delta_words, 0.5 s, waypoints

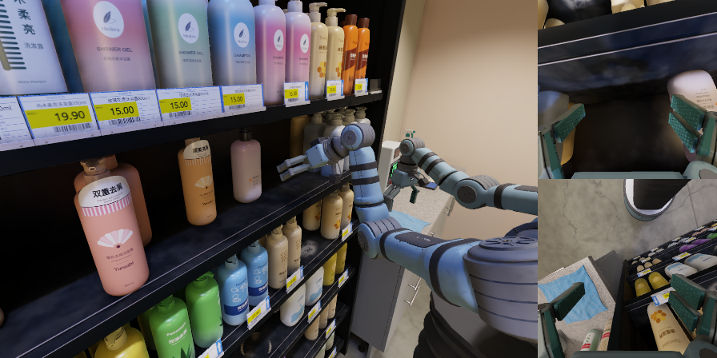R 493 472 854, 0 100 0, -93 0 -37, 120. L 81 278 731, -56 59 58, -76 -10 -64, 120. Camera 1598, 0 39 92, 100 1 0

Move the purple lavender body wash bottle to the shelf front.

R down 9 tipaway 0 L left 79 up 26 near 97 tipaway 25 ccw 6 tipleft 17
